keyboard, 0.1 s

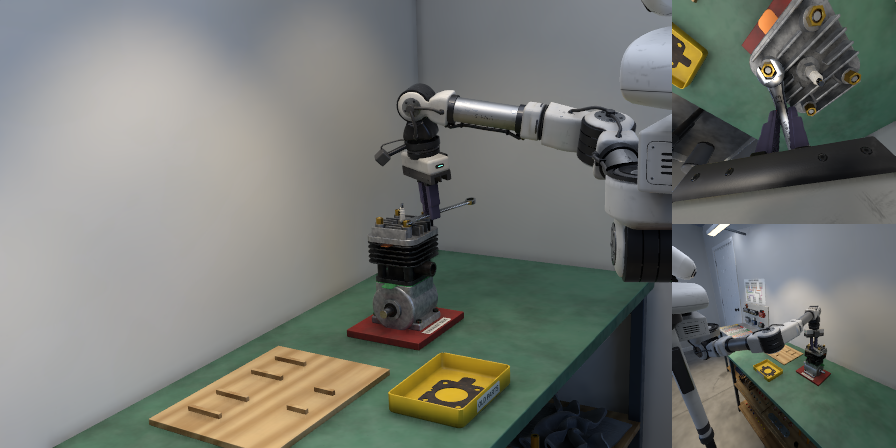R 168 425 1736, 11 99 9, -42 -3 91, 13. Base. Camera 680, -1 25 97, 100 6 0

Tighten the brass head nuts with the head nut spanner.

> d1 s4 e4 x13
